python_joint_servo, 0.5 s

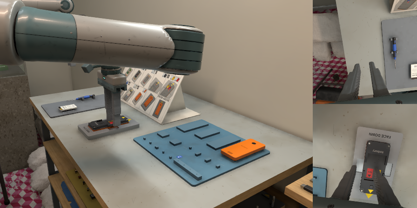R joints 80 52 -89 122 -99 87 97, 503 -249 39, 0 0 -100, 45 89 0, 42. L joints 98 25 -97 71 98 -88 -159, 733 172 158, 0 -1 -100, -42 -91 1, 23. Torso joints 707. Base. Camera -183 -811 402, 82 47 -33, 50 -87 0
right.servo_j([1.390, 0.902, -1.551, 2.133, -1.734, 1.524, 1.698])
right.gripper.move(0.042)
left.servo_j([1.705, 0.438, -1.690, 1.241, 1.709, -1.544, -2.783])
left.gripper.move(0.023)
torso.move(0.707)
base.move(0.000, 0.000, 0.000)

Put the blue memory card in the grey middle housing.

right.servo_j([1.416, 0.903, -1.533, 2.158, -1.699, 1.552, 1.719])
